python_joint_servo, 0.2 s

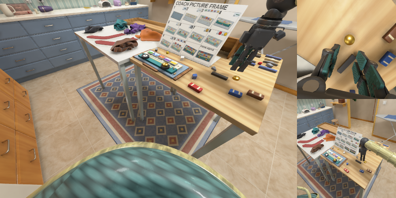R joints 137 42 60 103 -57 -88 -39, 680 -197 894, 0 0 -100, -100 1 0, 42. Torso joints 286. Base. Camera 110 30 1135, 62 25 -74, 38 -92 0
arm.servo_j([2.385, 0.734, 1.043, 1.789, -0.989, -1.539, -0.684])
arm.gripper.move(0.042)
torso.move(0.286)
base.move(0.000, 0.000, 0.000)

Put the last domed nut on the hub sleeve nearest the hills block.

arm.servo_j([2.385, 0.754, 1.031, 1.795, -1.001, -1.536, -0.698])
